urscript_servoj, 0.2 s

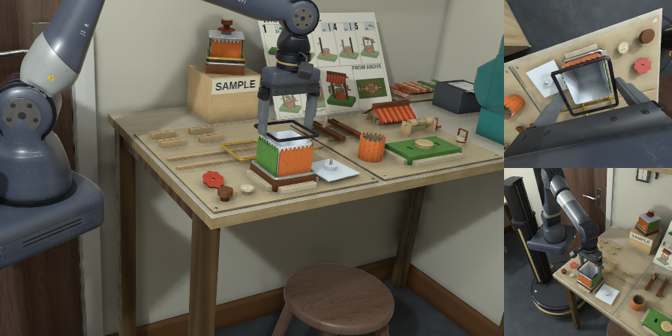R joints 42 36 71 0 73 -109, 431 -335 117, 0 0 -100, -92 40 1, 101. Torso joints 444. Base. Camera -542 -953 507, 75 53 -39, 60 -79 7
servoj([0.7341, 0.6226, 1.2421, 0.0002, 1.2825, -1.8986])
rq_move(22)
set_torso([0.444])
set_base([0.000, 0.000, 0.0000])

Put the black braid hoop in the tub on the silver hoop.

servoj([0.7445, 0.6342, 1.2539, 0.0003, 1.2591, -1.9090])
rq_move(44)
